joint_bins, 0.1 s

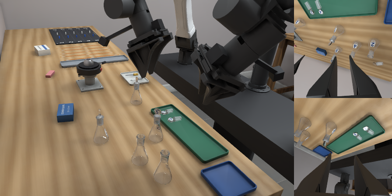R joints 33 26 77 73 58 -97, 376 -31 159, -23 48 -85, -77 -62 -13, 45. L joints 13 -16 125 38 70 17, 323 167 171, 41 -45 -80, 13 89 -43, 24. Camera 653 541 417, -39 -79 -47, -91 42 4

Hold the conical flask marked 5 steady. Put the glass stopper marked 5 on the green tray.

126 135 121 130 123 131 153 132 128 131 121 128 118 83
